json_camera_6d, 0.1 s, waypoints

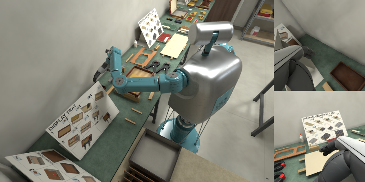R 552 -422 1466, -76 60 25, -44 -76 49, 96, tips 15 -12 123, 21 106 124, 4 106 125. L -261 -113 1177, -15 55 82, 66 -56 49, 96, tips 15 32 111, 21 -125 111, 4 -126 112. Base. Camera 1011, 1 -65 -76
{"right": {"position": [0.552, -0.422, 1.466], "rotation": [-0.481, -0.261, -0.837, -0.437, -0.757, 0.487], "gripper": 0.096, "thumb": [0.015, -0.012, 0.123], "index": [0.021, 0.106, 0.124], "middle": [0.004, 0.106, 0.125]}, "left": {"position": [-0.261, -0.113, 1.177], "rotation": [-0.731, -0.623, 0.278, 0.665, -0.561, 0.493], "gripper": 0.096, "thumb": [0.015, 0.032, 0.111], "index": [0.021, -0.125, 0.111], "middle": [0.004, -0.126, 0.112]}, "base": [0.000, 0.000, 0.000]}

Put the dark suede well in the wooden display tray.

{"right": {"position": [0.552, -0.404, 1.488], "rotation": [-0.476, -0.257, -0.841, -0.429, -0.767, 0.477], "gripper": 0.096, "thumb": [0.015, -0.012, 0.123], "index": [0.021, 0.106, 0.124], "middle": [0.004, 0.106, 0.125]}, "left": {"position": [-0.261, -0.094, 1.199], "rotation": [-0.725, -0.633, 0.272, 0.670, -0.556, 0.491], "gripper": 0.096, "thumb": [0.015, 0.032, 0.111], "index": [0.021, -0.126, 0.111], "middle": [0.004, -0.126, 0.112]}, "base": [0.000, 0.000, 0.000]}
